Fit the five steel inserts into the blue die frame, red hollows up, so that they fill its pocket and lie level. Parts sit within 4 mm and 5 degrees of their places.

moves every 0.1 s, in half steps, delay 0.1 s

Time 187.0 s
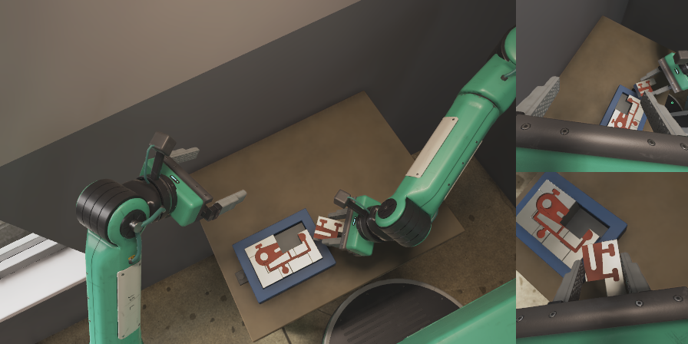C568 R516723307446583512521500598050e608661367 L469663317549571551572500431110e428690226

R449494496500460500500e492502497
R451494495500460503500e487504496
R453494495500460503500e487504496
R458494496500460500500e483506494
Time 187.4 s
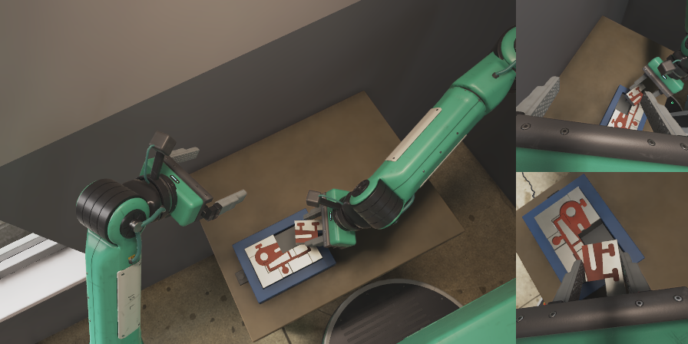C568 R505723307445583495491500600050e605661366 L469663317549571551572500431110e428689226

R466496497500460500500e489512497
R475498497500462503500e489516497
R486504497500468503500e494518500
R492504497500478503500
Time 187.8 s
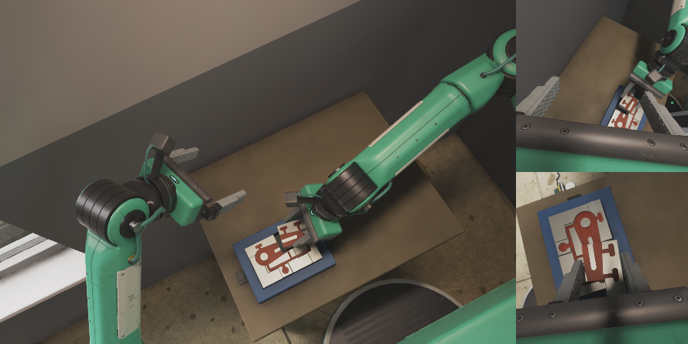C568 R497723306448583480464500593050e603664366 L469663317549571551572500431110e428689226

R499502499500488503500
R501496499
hold
hold
